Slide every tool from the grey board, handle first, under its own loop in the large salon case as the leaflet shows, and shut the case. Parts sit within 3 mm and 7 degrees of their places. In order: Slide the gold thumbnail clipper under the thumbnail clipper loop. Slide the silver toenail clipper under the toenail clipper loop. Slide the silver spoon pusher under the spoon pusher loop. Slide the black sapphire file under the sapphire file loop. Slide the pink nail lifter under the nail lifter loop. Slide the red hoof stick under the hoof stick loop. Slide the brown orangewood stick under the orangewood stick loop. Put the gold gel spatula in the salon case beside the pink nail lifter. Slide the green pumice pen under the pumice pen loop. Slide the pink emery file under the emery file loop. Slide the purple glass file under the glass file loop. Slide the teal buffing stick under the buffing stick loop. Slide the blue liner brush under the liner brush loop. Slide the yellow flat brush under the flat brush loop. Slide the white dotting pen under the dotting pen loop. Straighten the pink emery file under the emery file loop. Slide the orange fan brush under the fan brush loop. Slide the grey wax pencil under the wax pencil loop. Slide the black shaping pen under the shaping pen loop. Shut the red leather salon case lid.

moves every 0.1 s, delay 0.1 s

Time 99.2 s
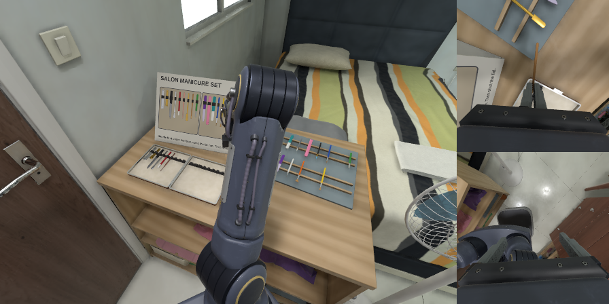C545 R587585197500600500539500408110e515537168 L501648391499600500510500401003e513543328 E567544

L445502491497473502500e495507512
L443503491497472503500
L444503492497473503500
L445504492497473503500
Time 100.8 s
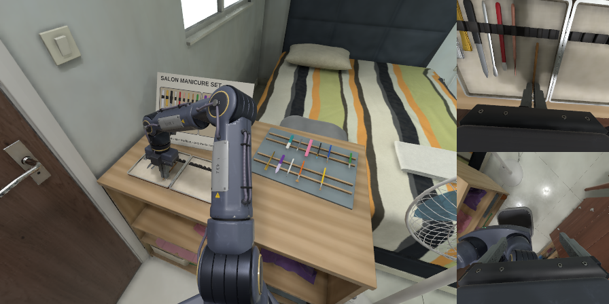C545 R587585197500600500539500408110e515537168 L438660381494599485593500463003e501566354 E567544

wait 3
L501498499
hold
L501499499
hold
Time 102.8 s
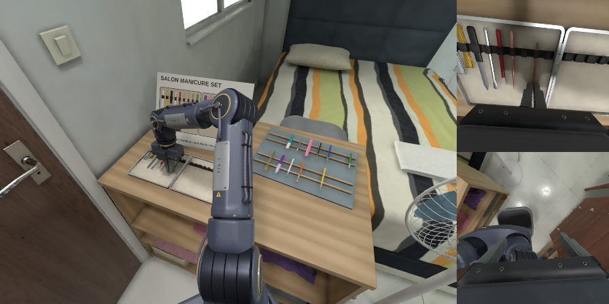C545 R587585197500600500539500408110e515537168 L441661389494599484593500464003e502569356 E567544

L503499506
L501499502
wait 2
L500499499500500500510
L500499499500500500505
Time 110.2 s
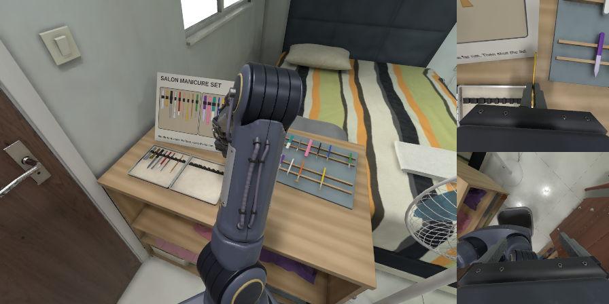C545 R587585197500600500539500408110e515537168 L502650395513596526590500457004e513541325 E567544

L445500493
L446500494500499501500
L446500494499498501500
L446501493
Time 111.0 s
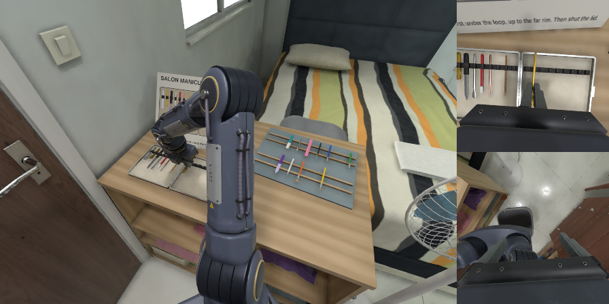C545 R587585197500600500539500408110e515537168 L457651389511596525592499462004e500546335 E567544

L451506494500499500500e483522524
L457507494
L468508496500499501500
L479510497
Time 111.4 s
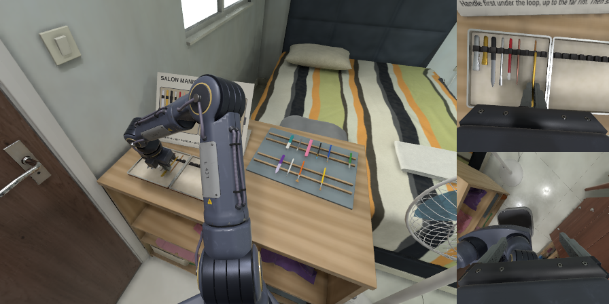C545 R587585197500600500539500408110e515537168 L438654387511596525593499463004e493555344 E567544

L490511498
L497511498
L500507499
hold
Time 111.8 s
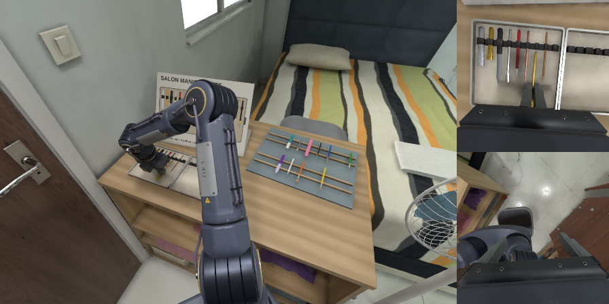C545 R587585197500600500539500408110e515537168 L434659386510596525593500463004e489559348 E567544

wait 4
L501499499
hold
hold
L501499500
hold
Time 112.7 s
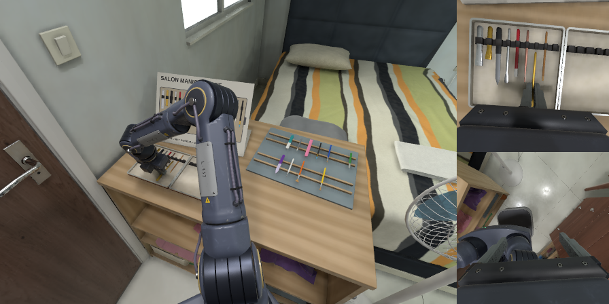C545 R587585197500600500539500408110e515537168 L434659386510596525593500463004e489559348 E567544

hold
L501501499
L501503500501499499500
L501503501
L501500502500499500500
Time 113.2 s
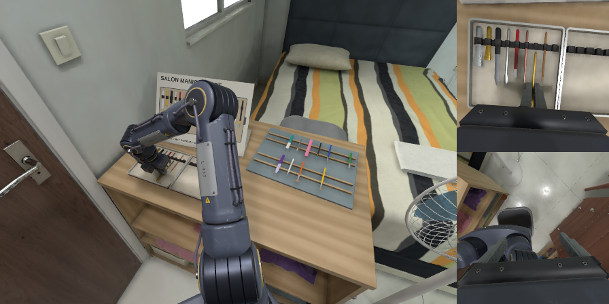C545 R587585197500600500539500408110e515537168 L435660387511596526593500463004e489560349 E567544

L502499503
L503499505
L504499508
L505499511
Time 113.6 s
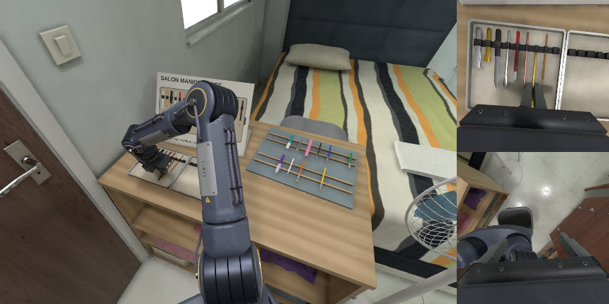C545 R587585197500600500539500408110e515537168 L435660388510596525593499464004e490560349 E567544

L506499513
L506499514
L506499513
L505499510
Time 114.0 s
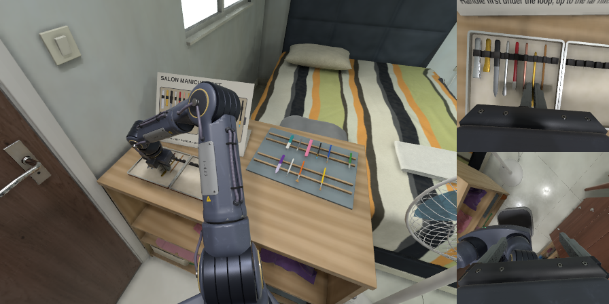C545 R587585197500600500539500408110e515537168 L437660394510596525593499464004e491561350 E567544

L503498506
L501498502
hold
hold
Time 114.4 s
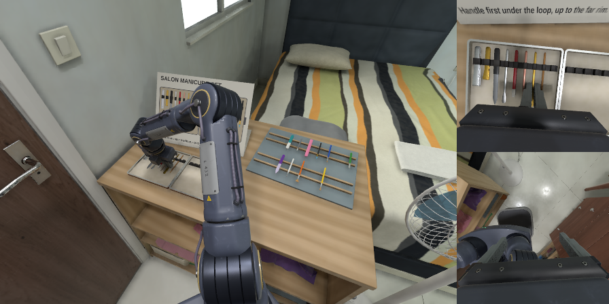C545 R587585197500600500539500408110e515537168 L439660397510596525593499464004e492562351 E567544

hold
L500499499500500500510
L500499499500500500505
hold
hold
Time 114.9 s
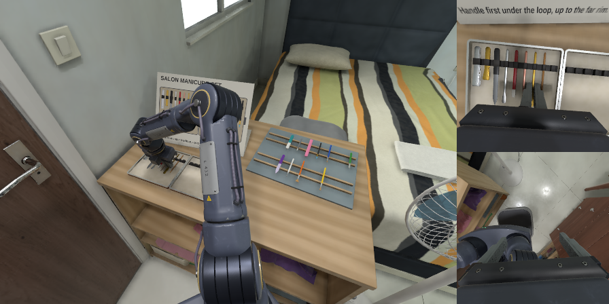C545 R587585197500600500539500408110e515537168 L439660397510596525593499464008e492562351 E567544

hold
hold
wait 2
L501496499
L501491499
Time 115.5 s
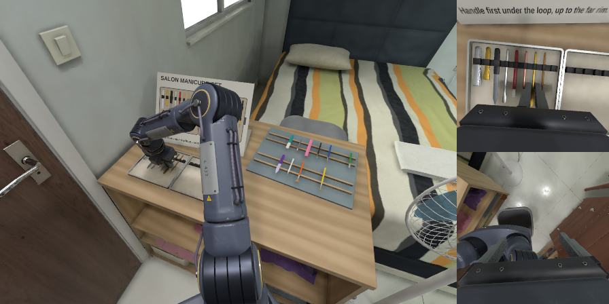C545 R587585197500600500539500408110e515537168 L439660397510596525593499464008e492562351 E567544

L506487499
L516486499501501500500
L531488498e517483486
L544490498501501499500e522479481
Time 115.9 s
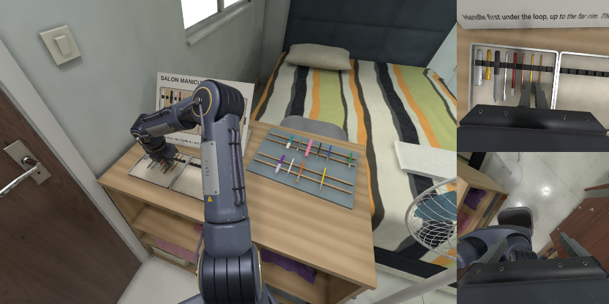C545 R587585197500600500539500408110e515537168 L441656396510596526593500464008e494559348 E567544

L552492498501501499500e522476477
L556493497502501499500e519475473
L557494497
L559495497501501499500
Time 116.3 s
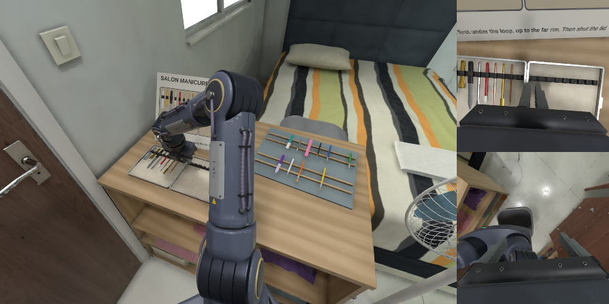C545 R587585197500600500539500408110e515537168 L461653396511595527593500463008e502550339 E567544

L557495498501501499500
L558496498502501499500
L559496498
L559496497501501499500e516492483
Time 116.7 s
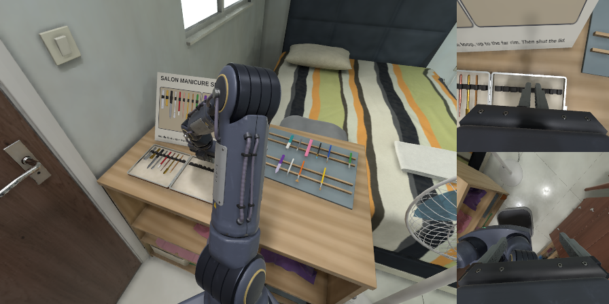C545 R587585197500600500539500408110e515537168 L485651395513595529592499462008e506542329 E567544

L559496498501501499500
L559497498502501499500
L559497498
L557498497501501499500
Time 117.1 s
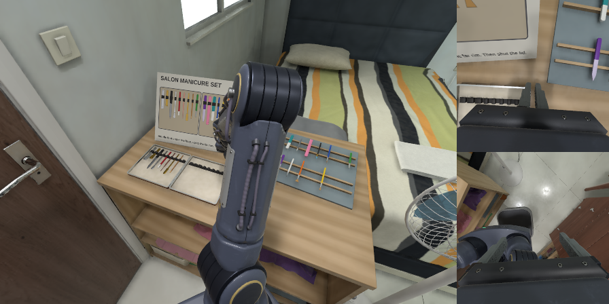C545 R587585197500600500539500408110e515537168 L509650395514594531592499461008e513540323 E567544

L558498498501502499500e532504490
L559498498502502499500e535506489
L558497498
L558498498502501499500
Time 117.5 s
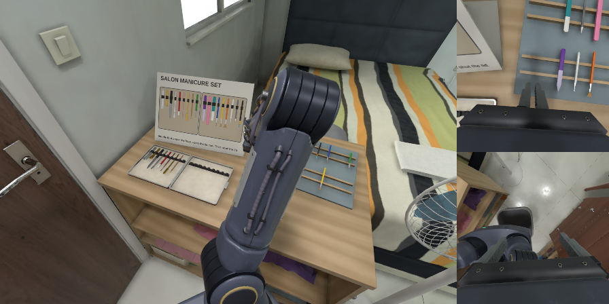C545 R587585197500600500539500408110e515537168 L533649394515593532591500459008e526541318 E567544

L558498499502501499500
L558498498502501499500
L558498498
L557499498501501499500e535519487
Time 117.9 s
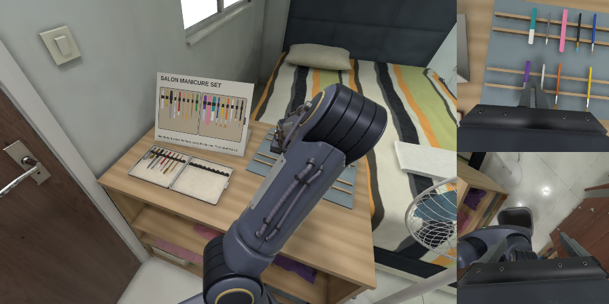C545 R587585197500600500539500408110e515537168 L557649394516592535591500458008e541546313 E567544

L559499499502501499500e535522487
L559499499502501499500e533523488
L558499499502502499500e530524490
L557499500e528526492
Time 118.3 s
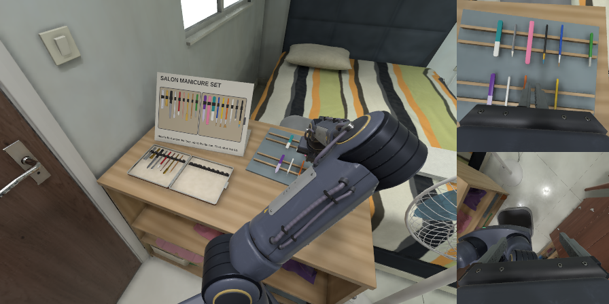C545 R587585197500600500539500408110e514537168 L580649394517592536590500457008e555554308 E567544

L556500500502501499500e526528494
L558500501502501498500e525530497
L552501501
L543501502501501499500
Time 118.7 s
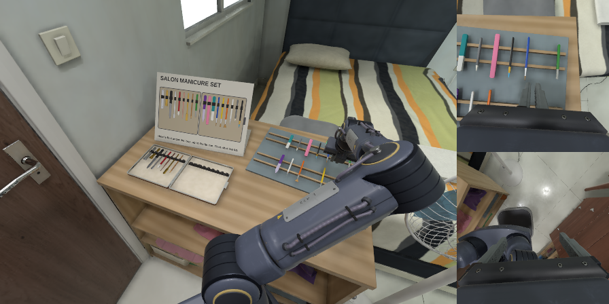C545 R586585197500600500539500408110e514537168 L604649394518591538590500456008e566566305 E567544

L531502502
L520502503
L510502503
L504500501
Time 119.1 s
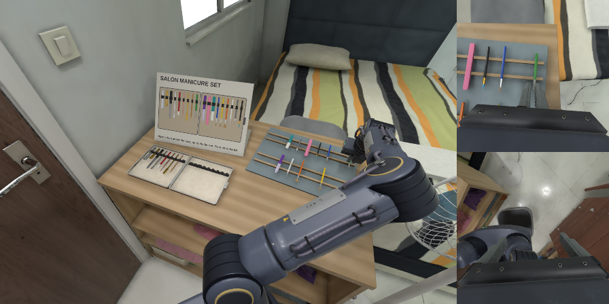C545 R586585197500600500539500408110e514537168 L619650395519590538589500455008e571574307 E567544

hold
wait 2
L499499500
hold
L498499501
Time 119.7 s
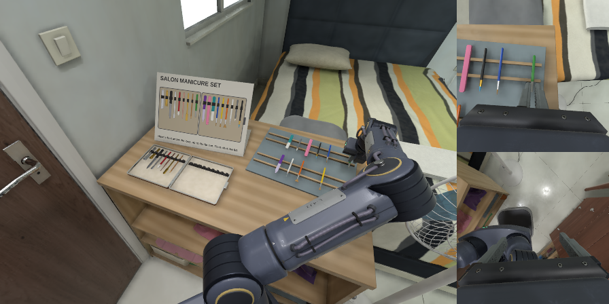C545 R586585197500600500539500408110e514537168 L620650395519590538589500455008e571575307 E567544

hold
hold
hold
L500505501501500500509
L501510503
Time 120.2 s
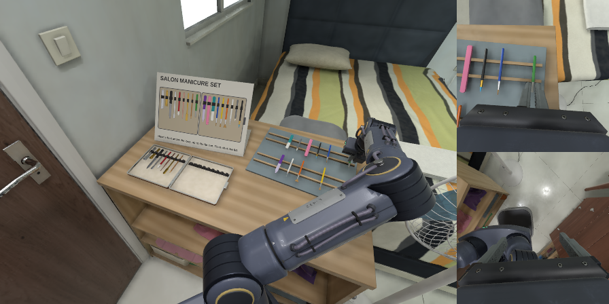C545 R586585197500600500539500408110e514537168 L619650396519590538589500455008e571575308 E567544

L501511503
L501507503
L500505501
L500505500
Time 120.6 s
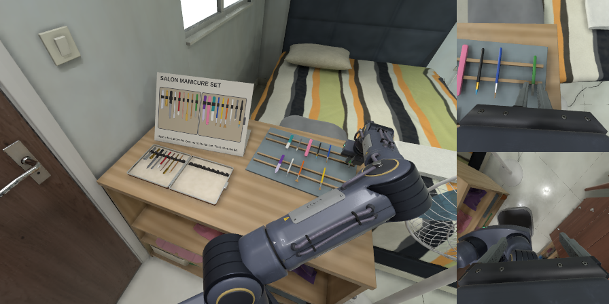C545 R586585197500600500539500408110e514537168 L620654397519590539589501455017e572578309 E567544

L499505500
L499505500
hold
hold
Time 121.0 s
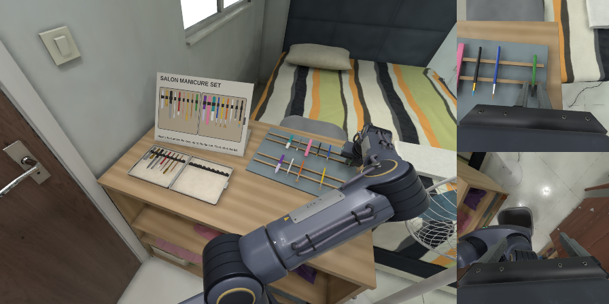C545 R586585197500600500539500408110e514537168 L620657397519590539589501455017e573579309 E567544

hold
L499499500500500499483
hold
hold
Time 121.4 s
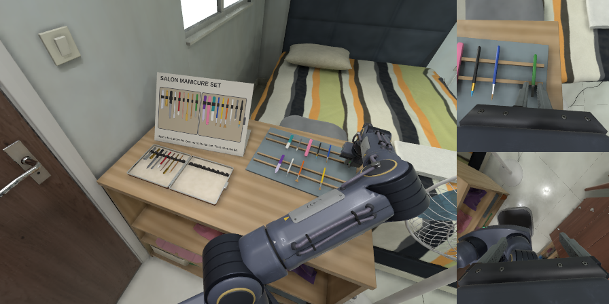C545 R586585197500600500539500408110e514537168 L620657397520590539589500455017e572579309 E567544

hold
hold
hold
L500498499
L500493499
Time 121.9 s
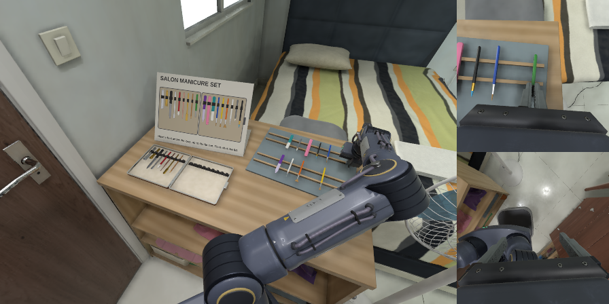C545 R586585197500600500539500408110e514537168 L620657397520590539589500455005e572579309 E567544

L498488499
L488487499
L476490498
L463491497e488476493
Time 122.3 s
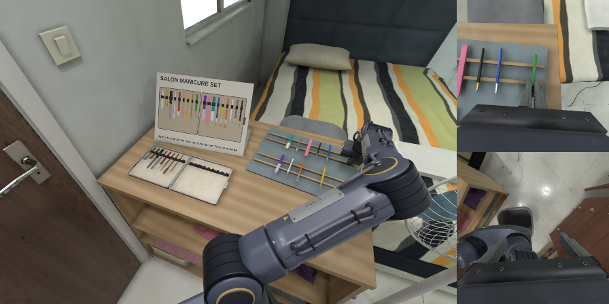C545 R586585197500600500539500408110e514537168 L619654397520590539589500455005e571576309 E567544

L452493496499500501500e484472494
L446495496e480470497
L444496496
L443497495500499501500
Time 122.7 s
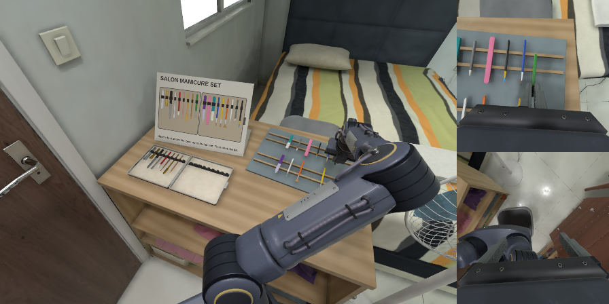C545 R586585197500600500539500408110e514537168 L601651396520590539589500455005e565565307 E567544

L442497495
L444497495
L443497496499499500500e467476508
L442498496
